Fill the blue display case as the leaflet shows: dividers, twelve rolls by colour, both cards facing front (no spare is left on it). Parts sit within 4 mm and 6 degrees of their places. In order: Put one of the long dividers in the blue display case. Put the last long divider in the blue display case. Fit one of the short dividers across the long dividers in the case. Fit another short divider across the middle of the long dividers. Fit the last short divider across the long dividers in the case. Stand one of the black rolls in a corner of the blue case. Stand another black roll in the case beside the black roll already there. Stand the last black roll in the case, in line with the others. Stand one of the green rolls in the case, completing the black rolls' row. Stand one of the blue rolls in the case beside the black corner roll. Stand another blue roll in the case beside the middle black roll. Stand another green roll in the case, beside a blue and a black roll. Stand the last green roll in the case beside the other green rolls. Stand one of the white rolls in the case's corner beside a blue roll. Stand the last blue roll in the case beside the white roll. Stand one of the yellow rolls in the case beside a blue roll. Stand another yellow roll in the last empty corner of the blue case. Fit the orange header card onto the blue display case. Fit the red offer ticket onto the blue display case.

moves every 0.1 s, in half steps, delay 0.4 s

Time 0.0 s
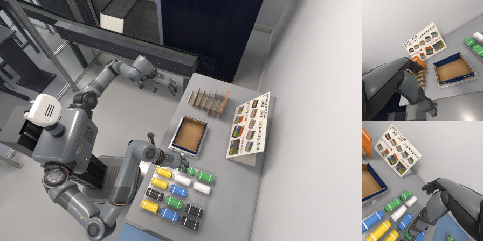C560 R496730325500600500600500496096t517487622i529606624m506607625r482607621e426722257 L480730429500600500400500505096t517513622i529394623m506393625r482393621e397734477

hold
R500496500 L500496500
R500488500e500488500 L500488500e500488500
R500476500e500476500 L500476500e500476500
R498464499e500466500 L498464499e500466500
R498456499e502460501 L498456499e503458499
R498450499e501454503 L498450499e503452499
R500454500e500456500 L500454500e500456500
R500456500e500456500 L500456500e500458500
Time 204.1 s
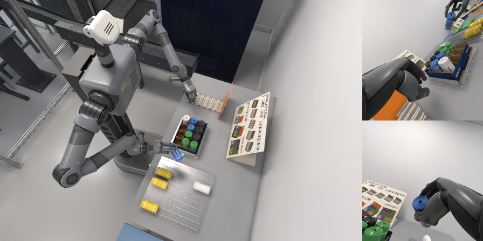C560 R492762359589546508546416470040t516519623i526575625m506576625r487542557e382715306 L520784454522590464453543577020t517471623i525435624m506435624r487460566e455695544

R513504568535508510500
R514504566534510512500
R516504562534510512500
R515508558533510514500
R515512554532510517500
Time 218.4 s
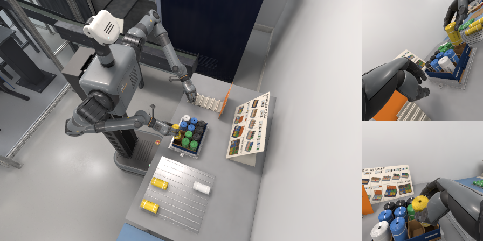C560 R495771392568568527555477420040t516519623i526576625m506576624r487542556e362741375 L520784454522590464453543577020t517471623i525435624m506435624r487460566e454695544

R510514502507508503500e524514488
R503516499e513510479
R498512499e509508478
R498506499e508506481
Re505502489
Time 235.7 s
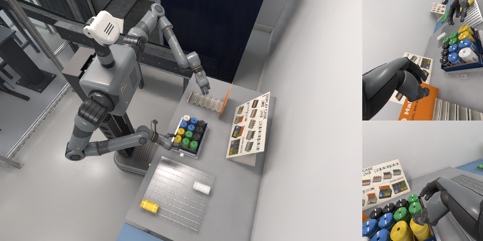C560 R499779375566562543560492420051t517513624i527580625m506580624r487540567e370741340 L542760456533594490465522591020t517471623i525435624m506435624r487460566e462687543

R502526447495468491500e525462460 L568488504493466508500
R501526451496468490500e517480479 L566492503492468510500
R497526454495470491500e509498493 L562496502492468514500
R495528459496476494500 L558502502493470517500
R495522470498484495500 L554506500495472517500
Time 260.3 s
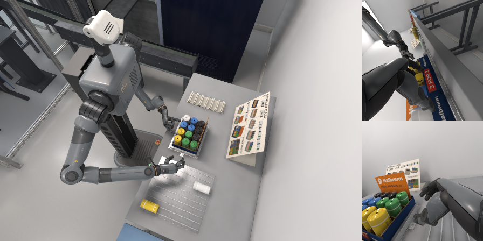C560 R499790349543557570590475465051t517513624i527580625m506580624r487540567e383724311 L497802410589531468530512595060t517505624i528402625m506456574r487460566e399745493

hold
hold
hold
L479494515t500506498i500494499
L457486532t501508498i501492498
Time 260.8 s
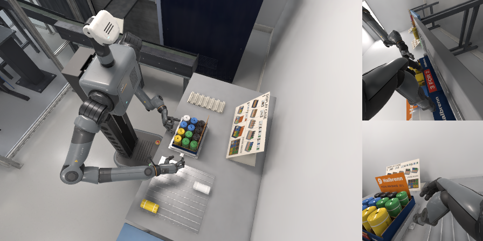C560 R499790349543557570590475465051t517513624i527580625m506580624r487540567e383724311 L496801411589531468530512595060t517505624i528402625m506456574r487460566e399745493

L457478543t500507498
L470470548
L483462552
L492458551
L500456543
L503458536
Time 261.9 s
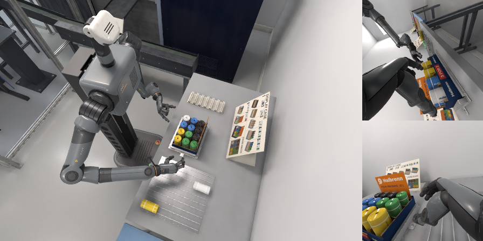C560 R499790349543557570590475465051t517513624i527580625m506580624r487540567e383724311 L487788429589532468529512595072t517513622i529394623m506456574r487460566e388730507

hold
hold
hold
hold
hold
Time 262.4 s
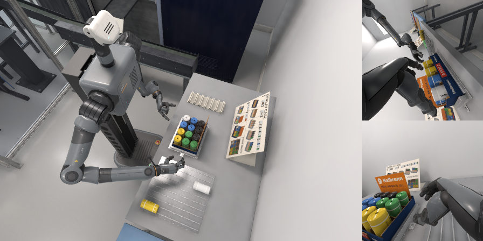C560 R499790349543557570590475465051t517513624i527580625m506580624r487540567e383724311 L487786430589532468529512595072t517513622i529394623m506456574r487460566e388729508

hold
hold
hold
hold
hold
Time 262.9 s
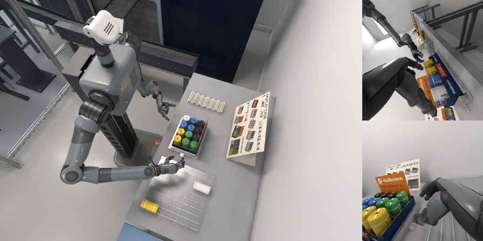C560 R499790349543557570590475465051t517513624i527580625m506580624r487540567e383724311 L487786430589532468529512595072t517513622i529394623m506456574r487460566e388729508

hold
hold
hold
hold
hold
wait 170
done
